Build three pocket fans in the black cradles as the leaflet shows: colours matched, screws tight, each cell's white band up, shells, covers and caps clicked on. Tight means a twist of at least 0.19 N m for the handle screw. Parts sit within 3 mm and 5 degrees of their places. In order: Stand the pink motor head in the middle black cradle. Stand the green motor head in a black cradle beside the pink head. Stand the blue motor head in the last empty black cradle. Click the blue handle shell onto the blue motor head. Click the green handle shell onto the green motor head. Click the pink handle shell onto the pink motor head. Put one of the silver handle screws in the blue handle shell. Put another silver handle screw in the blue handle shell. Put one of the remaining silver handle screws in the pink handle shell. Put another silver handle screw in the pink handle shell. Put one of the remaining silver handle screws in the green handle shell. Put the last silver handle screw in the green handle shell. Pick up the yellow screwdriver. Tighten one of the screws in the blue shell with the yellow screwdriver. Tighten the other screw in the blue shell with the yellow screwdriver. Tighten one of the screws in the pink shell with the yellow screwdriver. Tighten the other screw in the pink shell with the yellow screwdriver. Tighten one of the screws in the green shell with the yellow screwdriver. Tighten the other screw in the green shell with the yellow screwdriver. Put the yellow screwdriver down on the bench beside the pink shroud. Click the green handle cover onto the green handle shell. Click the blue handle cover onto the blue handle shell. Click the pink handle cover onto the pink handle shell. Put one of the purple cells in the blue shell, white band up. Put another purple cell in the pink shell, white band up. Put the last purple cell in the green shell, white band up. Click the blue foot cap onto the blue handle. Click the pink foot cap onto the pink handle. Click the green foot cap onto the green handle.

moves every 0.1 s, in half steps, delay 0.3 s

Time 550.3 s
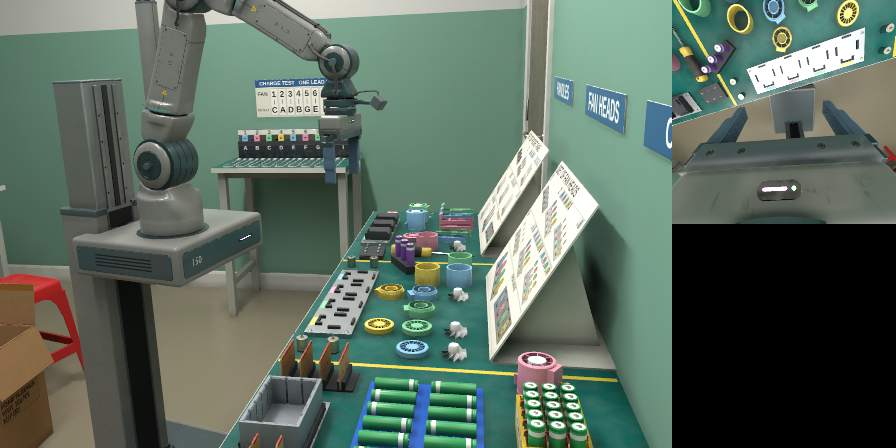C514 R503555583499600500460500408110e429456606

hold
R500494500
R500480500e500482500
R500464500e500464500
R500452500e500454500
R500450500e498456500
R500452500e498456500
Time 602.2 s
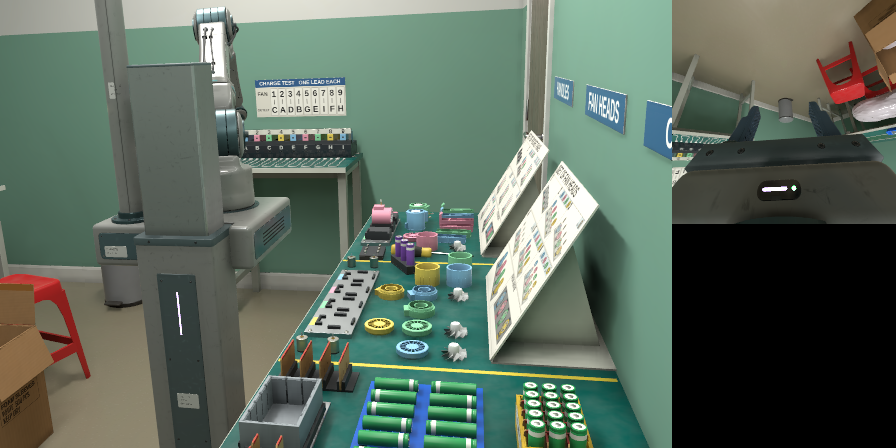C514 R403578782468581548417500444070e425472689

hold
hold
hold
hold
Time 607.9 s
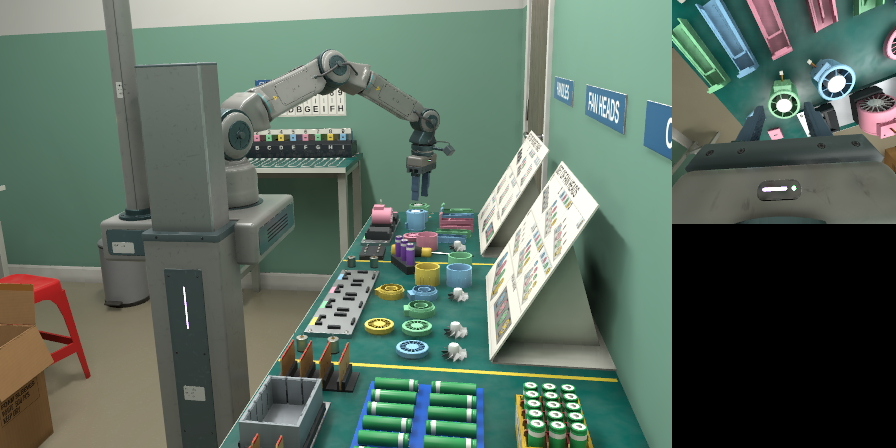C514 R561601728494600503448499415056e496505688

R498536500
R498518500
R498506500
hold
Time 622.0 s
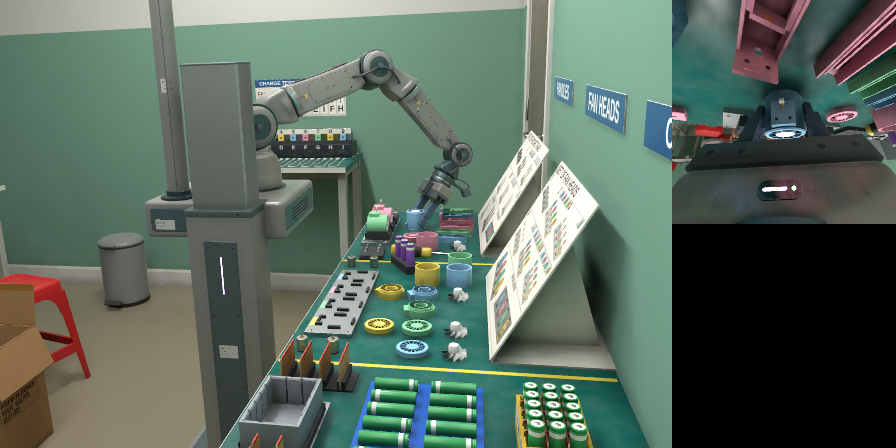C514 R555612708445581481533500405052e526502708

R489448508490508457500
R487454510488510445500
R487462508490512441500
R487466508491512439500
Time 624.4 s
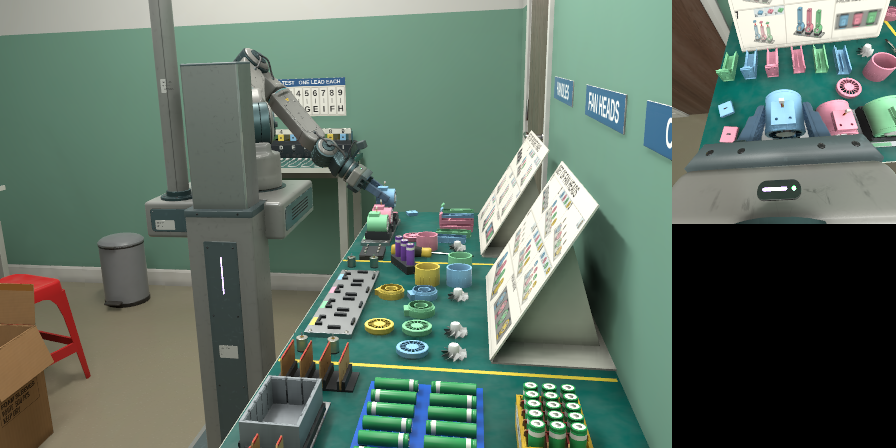C514 R538595719580558483480499402052e435498756

R500534500500500502500
R500528500
R500520500
R498514500
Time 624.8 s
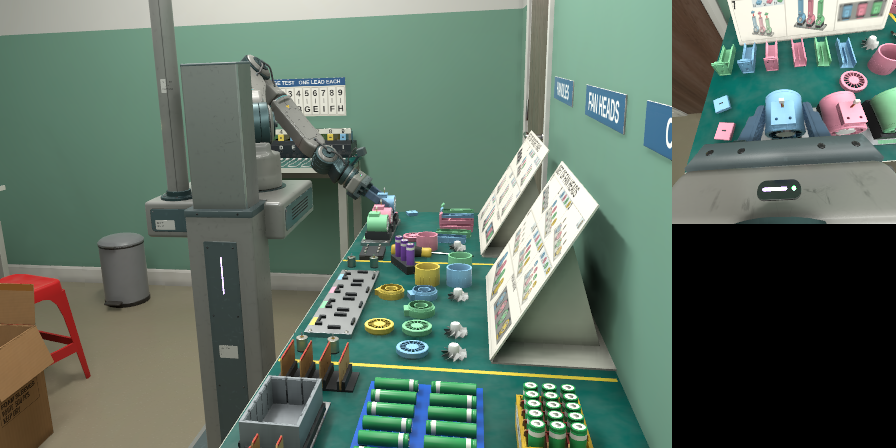C514 R537602720580558483480499402052e437504758

hold
hold
R498502500500500502517
hold
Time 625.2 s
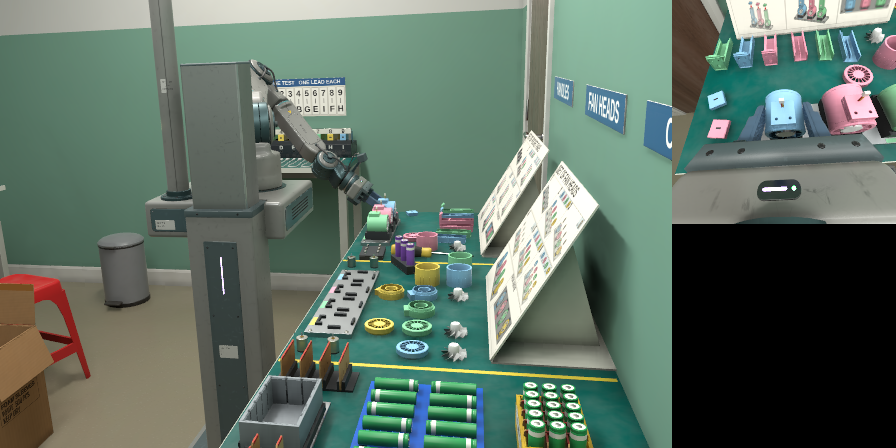C514 R538604720580558483480499402052e438507759

hold
hold
hold
hold
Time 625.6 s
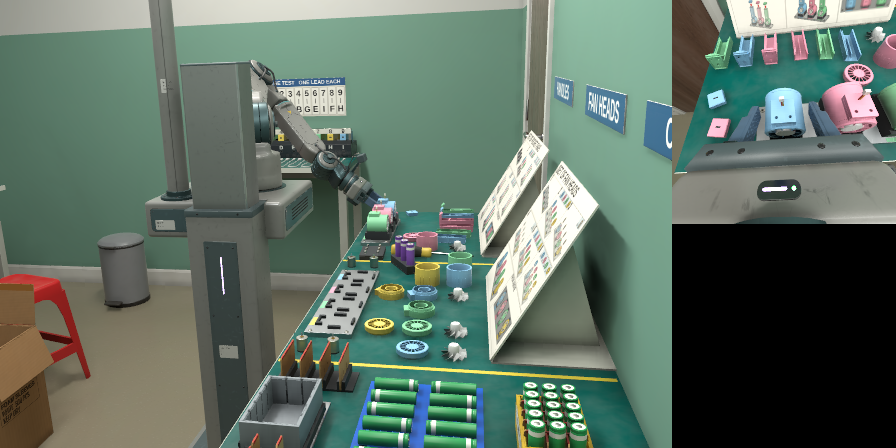C514 R537605720580558483480499402069e438507759

R482484503
R467464507
R465440513501500506500
R482428517502500514500
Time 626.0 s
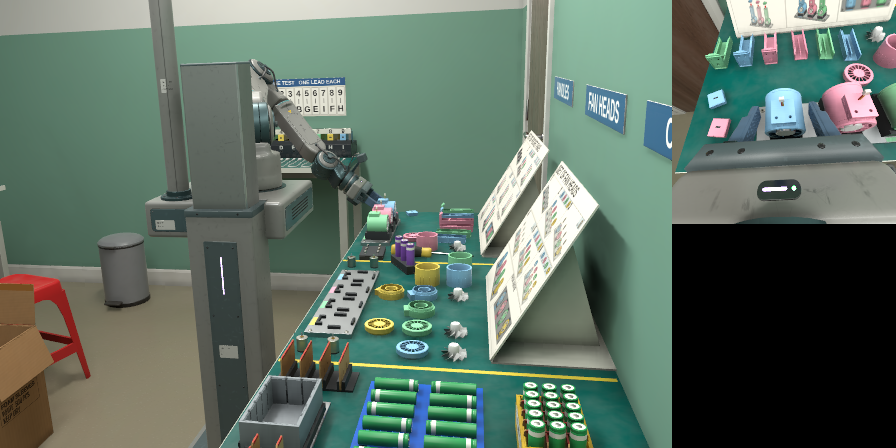C514 R536604720579559483480499402069e436506759

R520426515506500525500
R557432514507500535500
R580442511508502543500
R584454510509502549500
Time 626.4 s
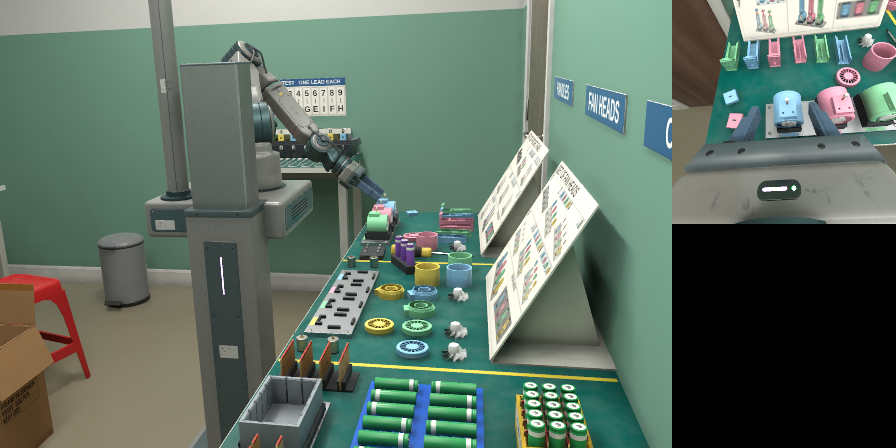C514 R533590723573566484481499402069e434485750

R585468512511500549500
R585480514511500549500e643464411
R587494514511500551500e638500434
R585506516514498553500e640528446
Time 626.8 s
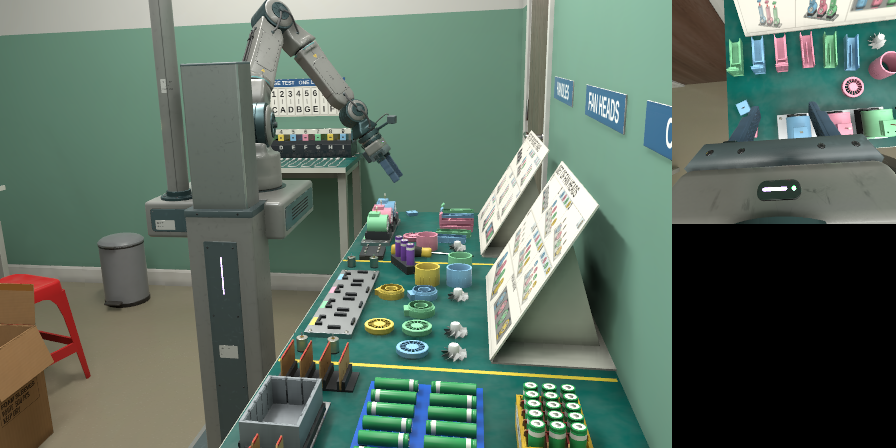C514 R549581725547587488480498402069e465463729

R585520514514500553500e643556457
R585534514513500551500
R579550515511500549500
R573560514510500545500
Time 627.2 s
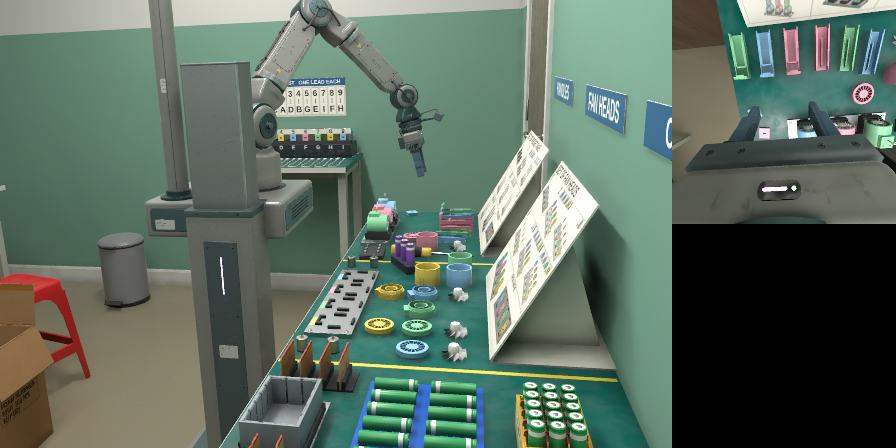C514 R567581728513599496480498402069e493467718

R564564513509500537500
R554562511508500527500
R532560510504500516500
R513556506
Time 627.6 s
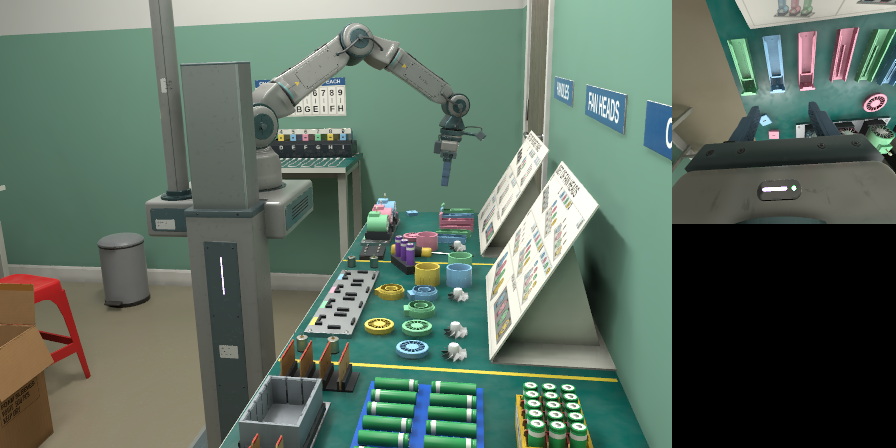C514 R583591731481598502481498402069e519492713

R503536506
hold
R500502502
hold
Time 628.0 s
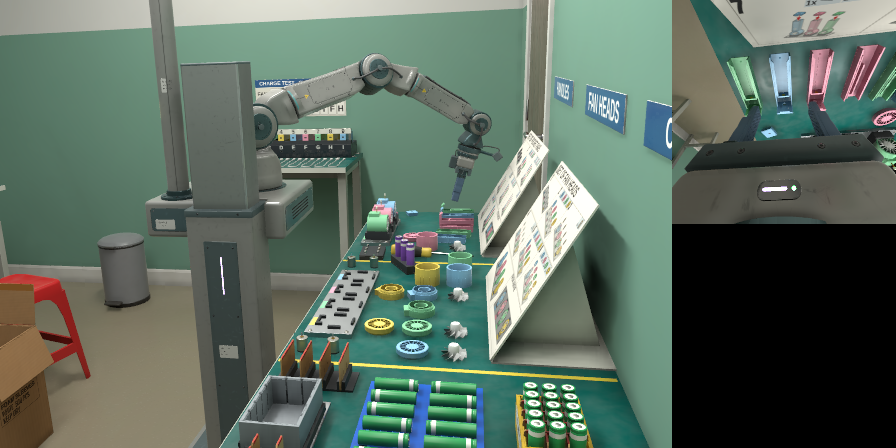C514 R588602732474596504481499402069e526506711

R498502500500500502476
R496518501
R492538499500502500500
R488550500
R486550502
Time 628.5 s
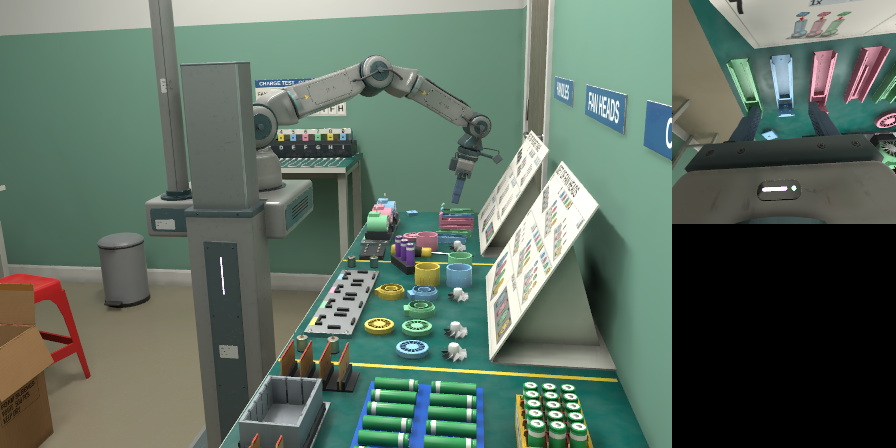C514 R588602732473596504481499402046e527507711

R490542501
R492534501
R494520501
R498506500
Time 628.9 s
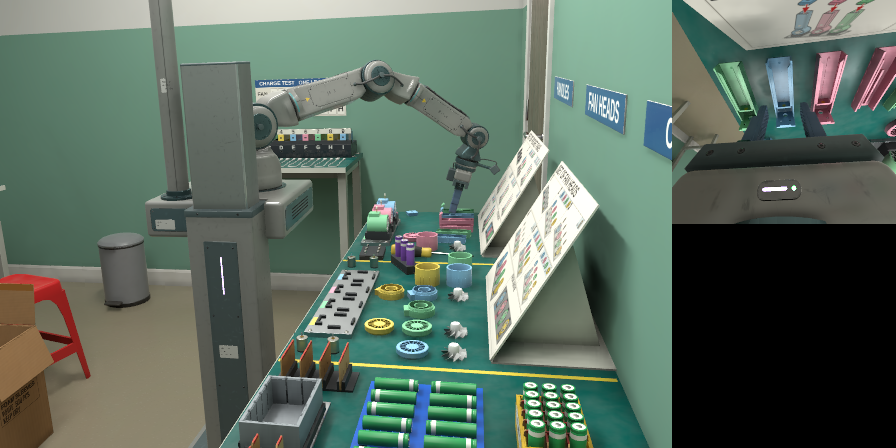C514 R586612732474596504480499402045e527511712

hold
hold
hold
hold
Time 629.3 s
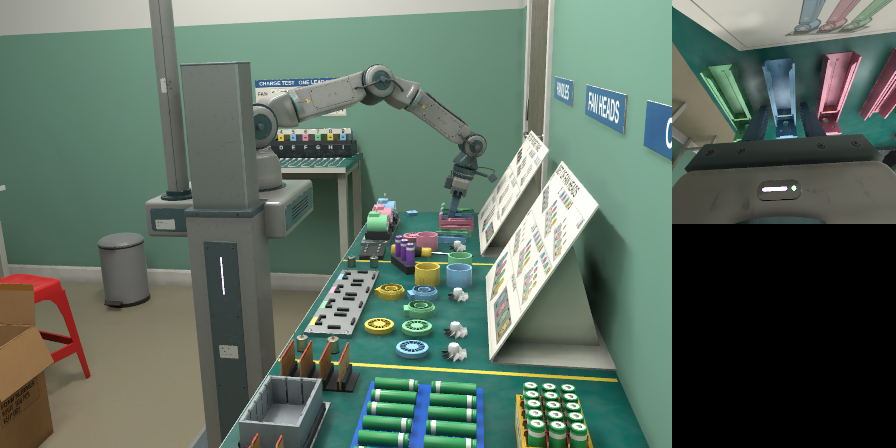C514 R585616732474596504480499402045e528512712

R500500500500500500460
R500500500500500500460
R500500500500500500470
hold
R500490500
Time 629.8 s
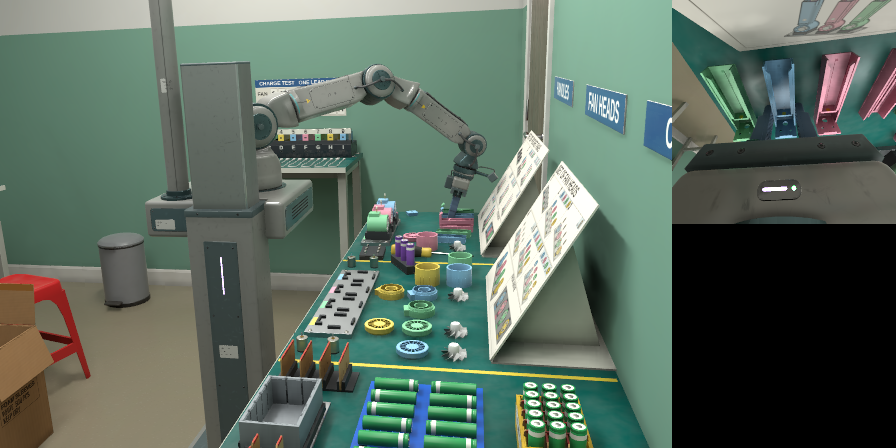C514 R585616732474596504480499402030e528513712

R498470500
R494448501503504495500
R482436501510514486500
R472430500517522475500
R464428499519530465500
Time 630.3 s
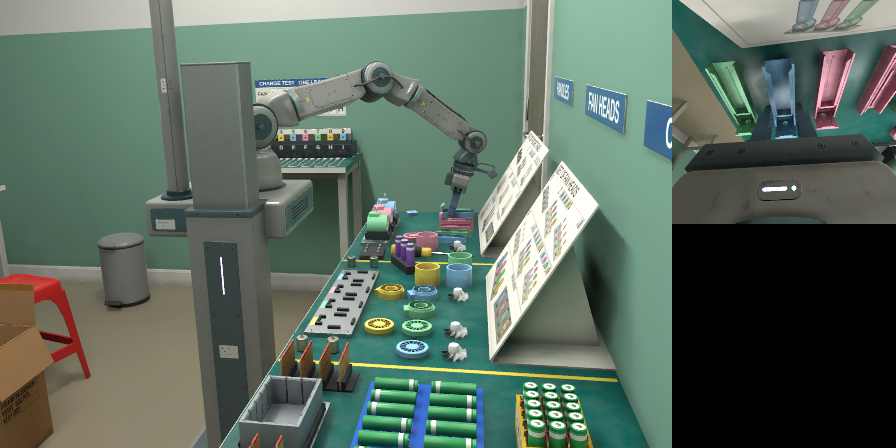C514 R584610732475597505479500402030e526507712

R462432499516532457500
R459438496511534452500
R456446490505532447500
R454454486496528444500
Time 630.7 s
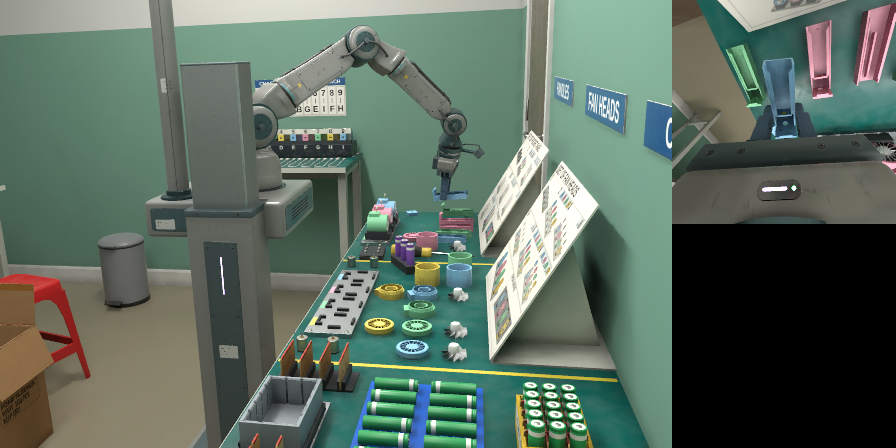C514 R578596732501598520463519409030e513479708

R449462483488524443500
R445472482480520444500
R440480478472516445500
R439486480464510446500e438506573
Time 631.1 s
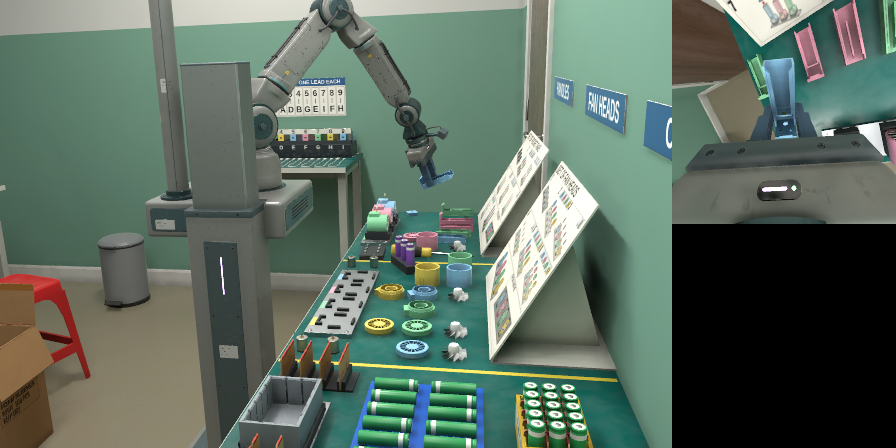C514 R568586730542589516456535417030e496461704

R439490480460506449500
R439492480457502452500
R439492482455496454500
R435492485453494456500
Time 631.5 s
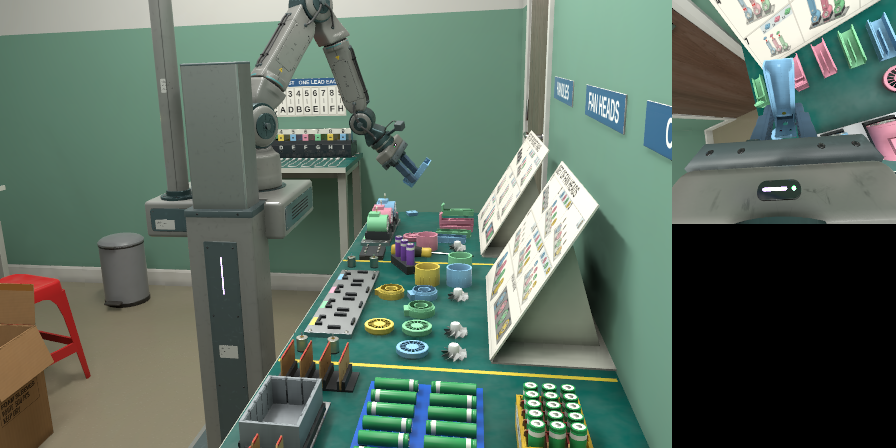C514 R555582726573568494463531413030e484460716

R438492487456492462500
R442496490462490471500
R454504490469490480500
R475518491480492491500
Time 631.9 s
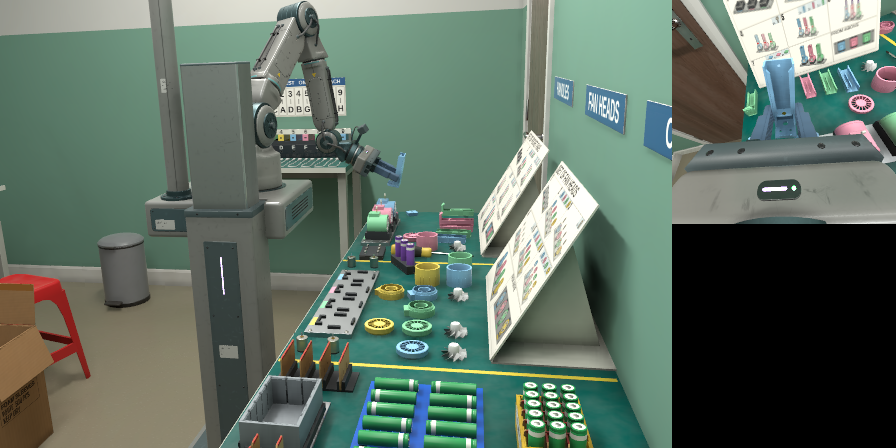C514 R542580722590538481474512404030e473470734

R491524493491496495500
hold
hold
hold
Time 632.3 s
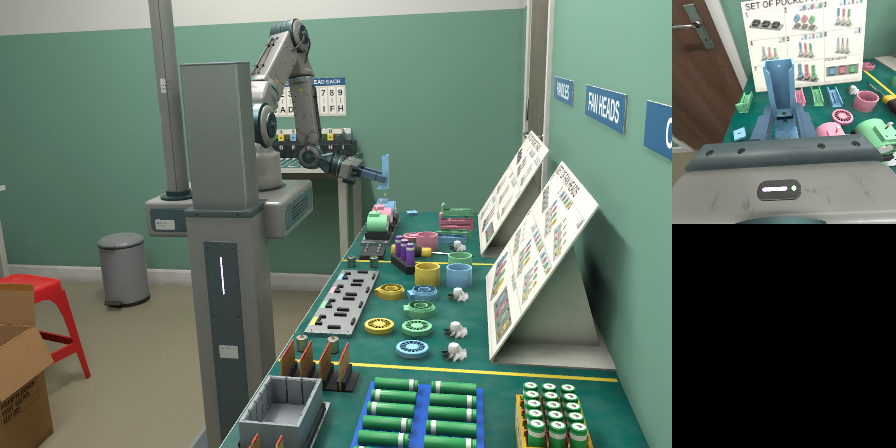C514 R536582720595526481480499402030e468480744

hold
hold
R498516500
R498530498500502500500
R498534500
